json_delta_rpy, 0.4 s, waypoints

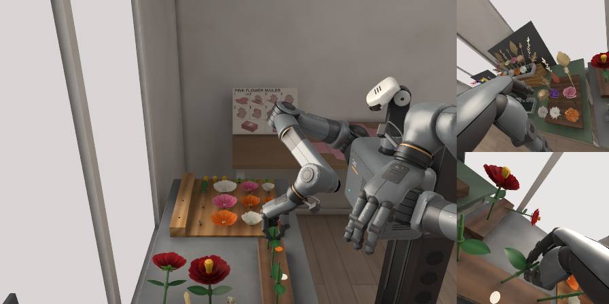R 431 151 206, 0 0 -100, 99 -14 0, 1, tips 17 34 124, 24 57 125, 6 45 63, -14 43 56. L 299 478 472, 1 0 -100, -82 -58 -1, 96, tips 17 13 122, 29 -106 123, 6 -107 125, -18 -107 121. Base. Camera 594 1067 910, -3 -91 -42, -100 4 -1

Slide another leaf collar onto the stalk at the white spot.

{"right": {"position": {"x": 0.3, "y": -0.6, "z": -32.5}, "grip": 0.00, "thumb": {"thumb_x": 3.5, "thumb_y": 11.0, "thumb_z": -3.1}, "index": {"index_x": -0.9, "index_y": -9.6, "index_z": -3.4}, "middle": {"middle_x": 0.0, "middle_y": 0.1, "middle_z": 0.0}, "ring": {"ring_x": 0.1, "ring_y": 0.1, "ring_z": 0.0}}, "left": {"position": {"x": 0.1, "y": -0.1, "z": 0.0}}}
